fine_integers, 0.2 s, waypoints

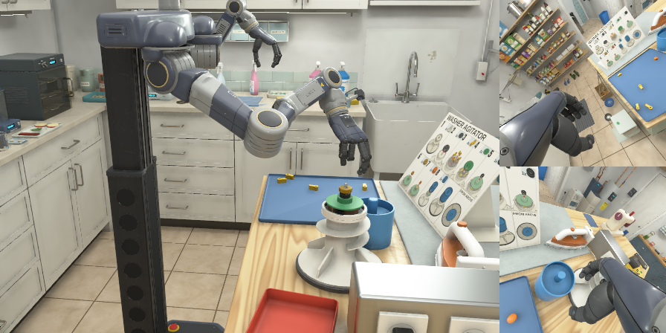R 559 -154 213, 1 0 -100, 57 -82 0, 58, tips 15 11 125, 24 82 126, 7 86 125, -10 40 66, -21 39 59. L 281 421 406, 0 0 -100, -100 0 0, 40, tips 15 -19 124, 21 -74 125, 4 -75 125, -12 -75 122, -27 -77 109. Base. Camera 406 -1359 635, -10 94 -34, 99 10 0
55912,-15420,21337,-29975,-9377,-130,5839,1531,1086,12479,2364,8227,12579,658,8622,12541,-968,4039,6572,-2146,3931,5934,28120,42122,40602,-22191,22216,-15,3990,1518,-1950,12395,2096,-7419,12511,412,-7461,12516,-1241,-7493,12168,-2736,-7731,10945,0,0,0

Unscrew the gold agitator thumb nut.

54705,-21745,23488,-30412,-7792,20,4231,1540,1857,12458,2364,7827,12579,658,7422,12541,-974,4053,6563,-2137,3946,5933,28115,42155,40574,-22196,22213,0,4015,1529,-1921,12399,2096,-7341,12538,409,-7525,12489,-1244,-7475,12165,-2721,-7771,10944,0,-3,2
